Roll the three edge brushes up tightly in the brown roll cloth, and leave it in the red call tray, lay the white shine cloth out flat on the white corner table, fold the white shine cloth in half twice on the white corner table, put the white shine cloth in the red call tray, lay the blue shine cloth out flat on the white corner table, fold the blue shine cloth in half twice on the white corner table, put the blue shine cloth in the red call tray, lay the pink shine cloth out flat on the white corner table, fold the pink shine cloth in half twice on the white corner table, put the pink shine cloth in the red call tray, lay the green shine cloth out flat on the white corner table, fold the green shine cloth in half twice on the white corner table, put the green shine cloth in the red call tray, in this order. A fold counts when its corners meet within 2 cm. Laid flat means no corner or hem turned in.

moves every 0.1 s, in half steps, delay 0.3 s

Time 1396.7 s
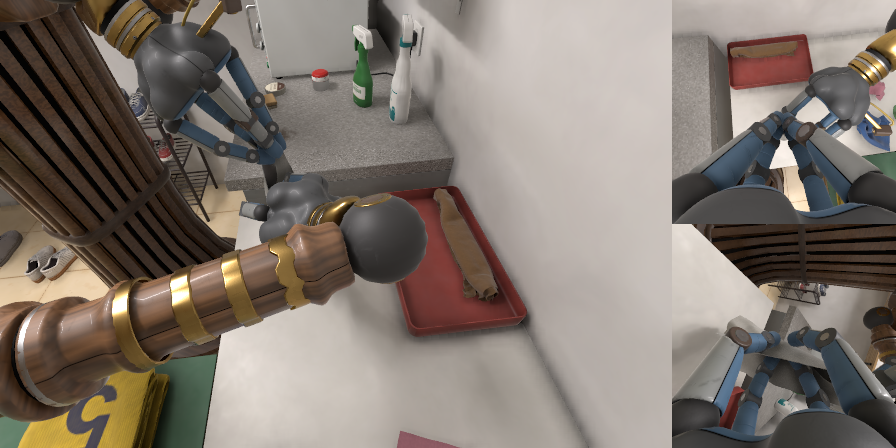C547 R472592338444553564522435573022t500479679i521500679m500520679r480500679e410557268 L475561344561579498554456428000t500507682i511498684m500489682r489499682e480497438

R500520500e511504507
R500520500
R500520500
R500520500
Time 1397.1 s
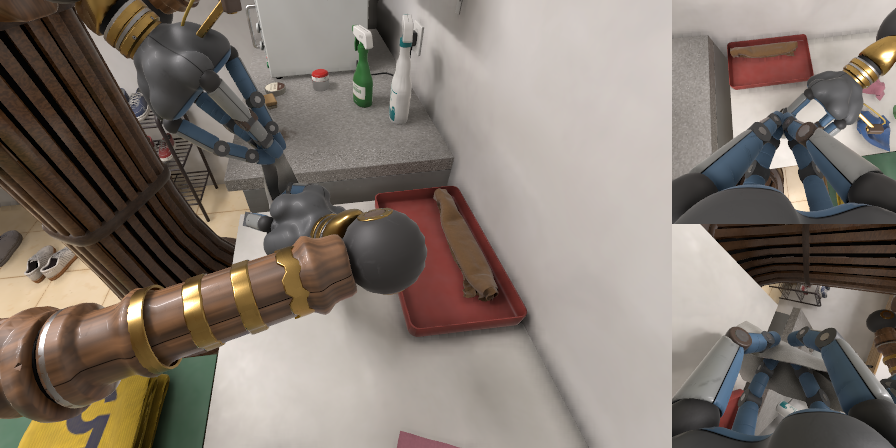C547 R472597338444553564522435573022t500479679i521500679m500520679r480500679e410559269 L475561344561579498554456428000t500507682i511498684m500489682r489499682e480497438

R500518500
R500516500
R500510500
R500506502
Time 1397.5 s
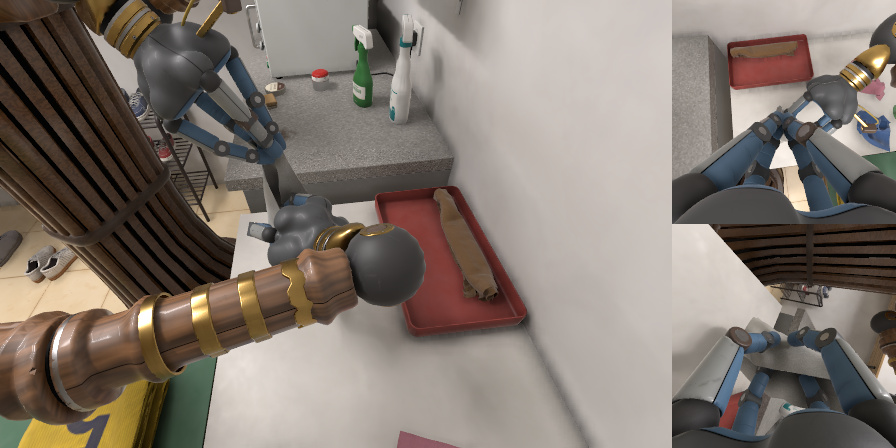C547 R473601337444553563522435573022t500479679i521500679m500520679r480500679e410562269 L475560344561579498554456428000t500507682i511498684m500489682r489499682e480497438

hold
hold
hold
hold
